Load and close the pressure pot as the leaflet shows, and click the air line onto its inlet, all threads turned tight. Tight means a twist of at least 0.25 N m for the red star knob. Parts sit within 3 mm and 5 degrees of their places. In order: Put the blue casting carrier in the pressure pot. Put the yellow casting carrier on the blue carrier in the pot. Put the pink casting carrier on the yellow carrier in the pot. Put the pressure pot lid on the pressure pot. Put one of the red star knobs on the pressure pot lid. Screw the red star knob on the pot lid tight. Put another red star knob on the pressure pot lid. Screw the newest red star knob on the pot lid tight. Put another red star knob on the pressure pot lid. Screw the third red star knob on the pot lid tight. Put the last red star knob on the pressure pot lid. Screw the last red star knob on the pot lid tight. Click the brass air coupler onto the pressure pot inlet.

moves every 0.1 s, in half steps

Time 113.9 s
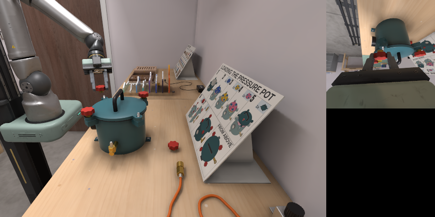C525 R439555411524572435593500536036e351463439

R527498473498484500500
R513514487500494500500
hold
hold
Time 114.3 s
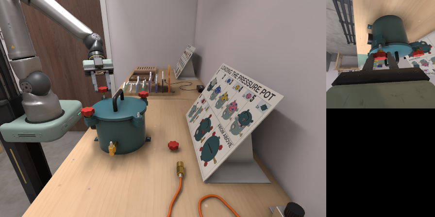C525 R442557408528572436592501540036e352463439

hold
hold
R500506500
R500510502500500498500
R502510502
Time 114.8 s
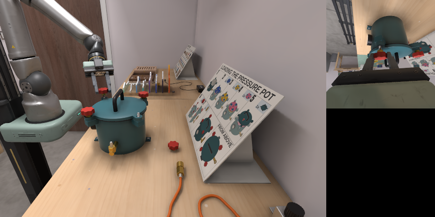C525 R442558409528572436592500540036e352463439

R500510500
R500512500
R500512500
R500510500
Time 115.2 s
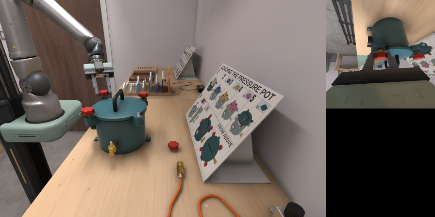C525 R442560409528572436592500540036e354463439

R500500500
hold
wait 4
R500500500500500500510
R500500500502500500500
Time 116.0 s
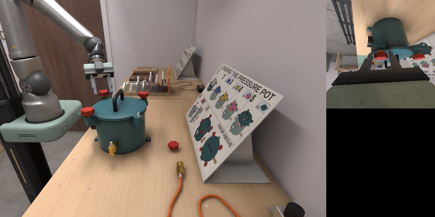C525 R442560409528572436592500540046e354463439

R500502500510500504500
R500502500520500509500
R498504502533500514500
R498504502541498520500
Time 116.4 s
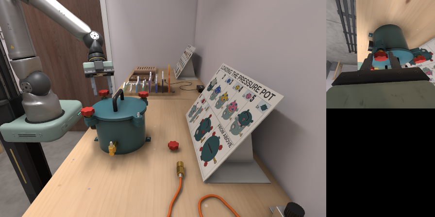C525 R441561409521585452592500540046e352463438

R498504502540482530500
R500504504538460534500
R500504504534440532500
R498504502532428531500
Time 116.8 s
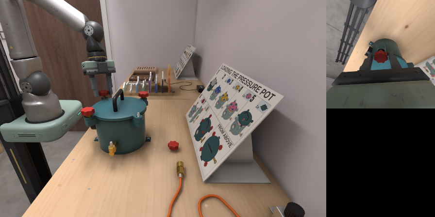C525 R441562409509598482571506570046e356463436

R498504504527420529500
R500502502523408521500
R498502502517400513500
R498500500508400508500
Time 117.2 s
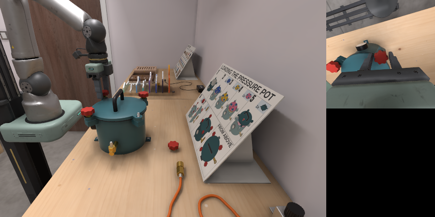C525 R441562410500600500507500600046e363463434

R500500500502400502500
R500500500500398500500
R500500500500398500500
R500500500500400500500
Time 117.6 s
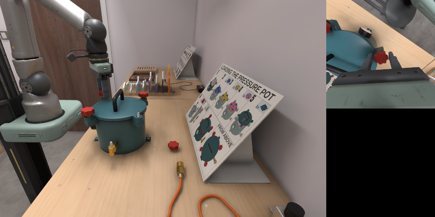C525 R441562410500600501435499576046e364463434

R500500500500400498500
R500500500500400498500
R500500500500398500500
R500500500500398500500
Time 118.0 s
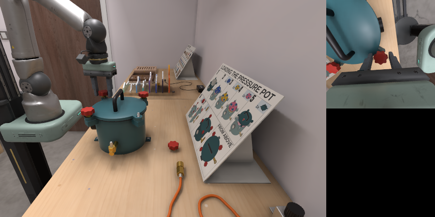C525 R441562410500600500400500508046e364463434

R500500500500400500500
R500500500500400500500
R500500500500410500500
R500500500500430500500
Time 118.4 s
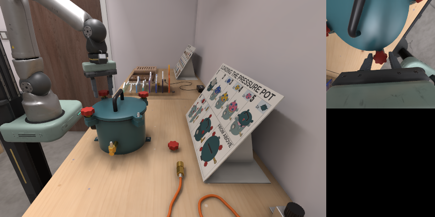C525 R441562410500600500419500441046e364463434

R500500500500454500500
R500500500500480500500
hold
hold
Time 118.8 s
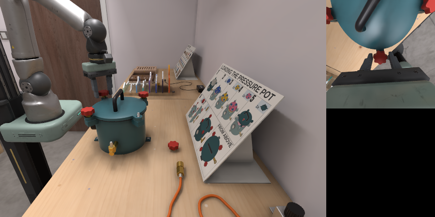C525 R441562410500600500429500430046e364463434

R500500500500524500485
R500500500500554500500
R500500498500582500500
R500500498500604500500
